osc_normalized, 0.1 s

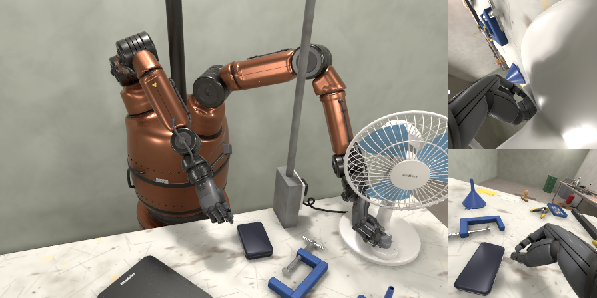R 386 415 104, -23 50 -83, 90 43 1, 0, tips 13 31 105, 13 48 106, 5 37 62, -8 34 56. L 221 761 46, 16 86 -48, -97 22 9, 13, tips 13 -20 104, 13 -56 105, 5 -37 55, -8 -34 49. Camera 1013 728 754, -75 -39 -54, -47 88 1

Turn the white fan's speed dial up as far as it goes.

[0.000, 0.000, 0.000, 0.000, 0.000, 0.000, 1.00, 0.000, 0.000, 0.000, 0.000, 0.000, 0.000, 0.000, 0.000, 0.000, 0.000, 0.000, 0.000, -0.003, 0.002, 0.001, 0.000, 0.002, -0.046, 1.00, 0.000, 0.045, 0.013, -0.005, -0.038, 0.013, 0.000, 0.000, 0.006, 0.000, 0.000, 0.000]
